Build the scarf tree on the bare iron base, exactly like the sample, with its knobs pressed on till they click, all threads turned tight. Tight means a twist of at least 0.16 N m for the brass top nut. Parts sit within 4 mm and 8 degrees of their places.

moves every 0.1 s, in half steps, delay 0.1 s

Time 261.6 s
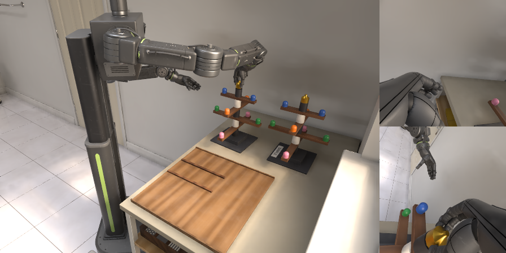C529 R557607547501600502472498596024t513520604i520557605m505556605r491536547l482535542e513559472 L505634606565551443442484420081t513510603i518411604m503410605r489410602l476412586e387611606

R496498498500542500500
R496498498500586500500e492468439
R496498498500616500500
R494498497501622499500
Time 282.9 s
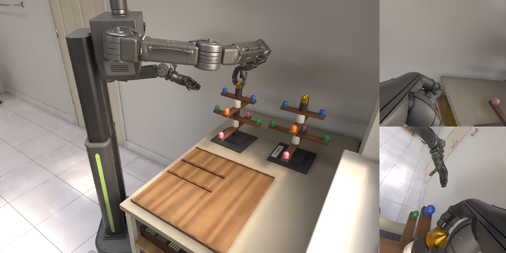C529 R557607547500600500452499588034t512516605i520563605m505563605r492533555l482533550e514556481 L504634606565551443442484420081t513510603i518411604m503410605r489410602l476412586e387610606

R497500500499502499500t500503500i500497500m500497500
R499500499499506499500t500505500i500495500m500495500
R497500497499508499500t500505500m500495500
R497498497500508500500t500505500i500495500m500495500e500492492
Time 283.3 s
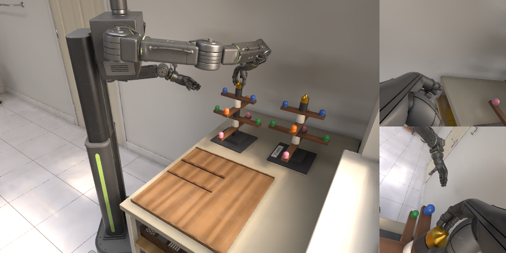C529 R557608547500600500454500589028t513519605i520560605m505559605r492533555l482533550e514556480 L505634606565551443442484420081t513510603i518411604m503410605r489410602l476412586e387610606

R497498497500508500500t500504499i499498499m500498499
R499500499500516500500t501512497i499495499m500495498r500501498l500500499
R499500499499552499500t502520494i499492498m500492497r500500497l500500498
R499498499499594499500t502521494i499490498m500491497e491466421 Le503500500
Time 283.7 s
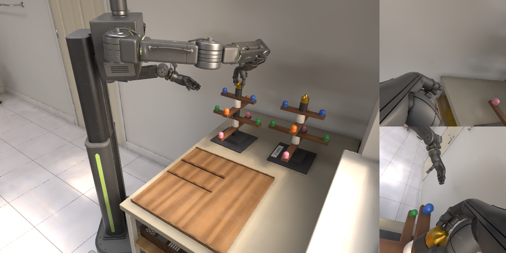C529 R557608547500600499461501592025t512521604i520559605m505558605r492534554l482533549e514555476 L505634606565551443442484420081t513510603i518411604m503410605r489410602l476412586e387611606

R497498497500622497500i498488497m500490497r500500498l501500498
R496496498503632497500t503519494r500500498l501501498e486398447
R494496500506622497500r500500498e486372494
R494496500506608500500t504519494r500500498l500500498e485372528
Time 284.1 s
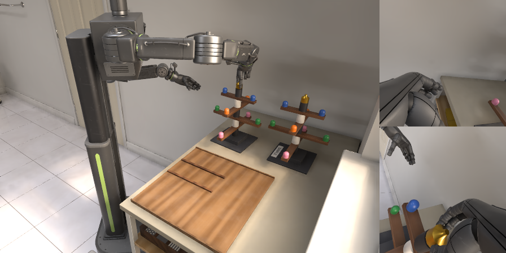C529 R557608547501600497519503598023t511522604i520558605m505557605r492534552l483533547e513546467 L504634606565551443442485420081t513510603i518411604m503410605r489410602l476412586e387611606

R493498498503600500500e491418534
R496498498501608501500r500500498l500500498e499472528
R499496499501624499500
R503496500502636496500e513520557
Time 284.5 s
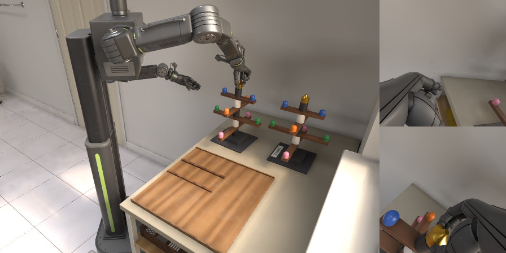C529 R556608547499600498573502568023t512522604i520558605m505556605r492534550l482533545e511531470 L505634606565551443442484420081t513510603i518411604m503410605r489410602l476412586e387611606

R501496501500642494500r499501499l500501499
R499496501500642497500e508518599
R496496501500638497500e497496619
R496496501499600499500e492488599
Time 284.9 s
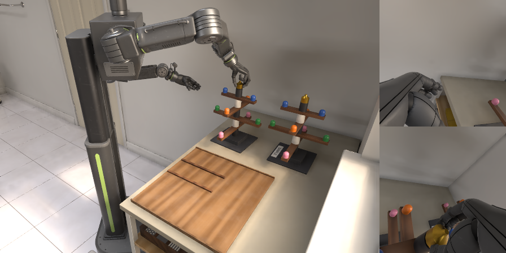C529 R557608547499600500599501485023t512522604i520558605m505556605r491534548l482534544e513533486 L505634606565551443442484420081t513510603i518411604m503410605r489410602l476412586e387611606

R494496500497556497500r500501499l500501499
hold
hold
R499496496500502500500
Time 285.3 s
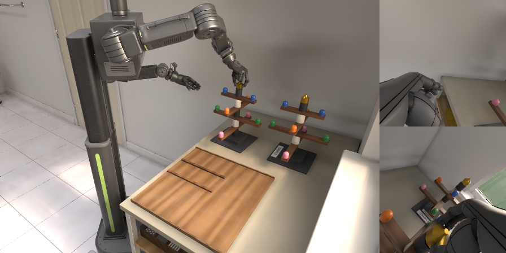C529 R557608548501600499588499453023t512522604i520558605m505556605r492535547l482535543e512532494 L505634606565551443442484420081t513510603i518411604m503410605r489410602l476412586e387611606

hold
hold
R497496500500492500500t502511497i499493498m500495498
R497496497501480501500t500501500i500499500m500499500
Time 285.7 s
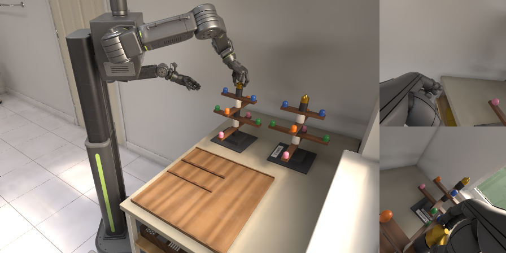C529 R557608547500600499588499452023t512522604i520558605m505556605r492535547l482535543e512532494 L505634606565551443442484420081t513510603i518411604m503410605r489410602l476412586e387611606

R497496497501448501500t500499500i500501500m500501500
R497498497501414501500t500499500i500502500m500502500e507506420
R497498497500390500500t500499500i500502500m500503500e507524394
R496498496500382500500t500498500i500502500m500503500
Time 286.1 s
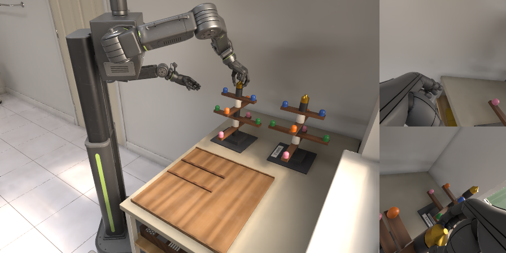C529 R557608548500600500597500476027t512520604i520560606m505558605r492535547l482535543e512531488 L504634606565551443442484420081t513510603i518411604m503410605r489410602l476412586e387611606

R499498496501380499500t499496500i500503500m500504500
R497500497503380500500
R499498499503384500500t500498500i500501500r500499503l500499503
R499498499503388500500m500501500
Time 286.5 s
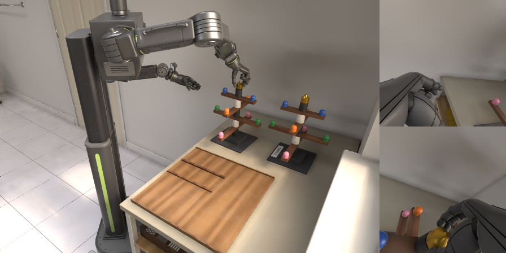C529 R557608547499600499586501552034t512516604i520564606m505562605r492535547l482535543e512536469 L505634606565551443442484420081t513510603i518411604m503410605r489410602l476412586e387611606

R501496499501392499500i500499500l500498505
R501498499503392500500r500499505l500499503
R500498500503390500500l500500502
R499500499503384500500l501500501
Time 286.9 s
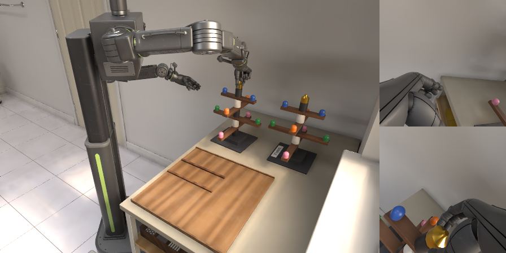C529 R557608547500600498538502592034t512516604i520563606m505563605r492534552l482533548e512546465 L504634606565551443442484420081t513510603i518411604m503410605r489410602l476412586e387611606

R497500500503380500500l501500501e511568561
R494498500503376500500r500500501l500500501
R494496503504398502500l500500501e510522598
R494496503503436500500l500500501
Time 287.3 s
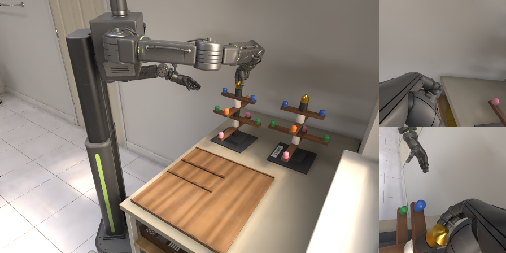C529 R557608547500600499479501598034t512516604i520563606m505563605r492533554l482533548e514555473 L505634606565551443442485420081t513510603i518411604m503410605r489410602l476412586e387611606

hold
hold
hold
hold
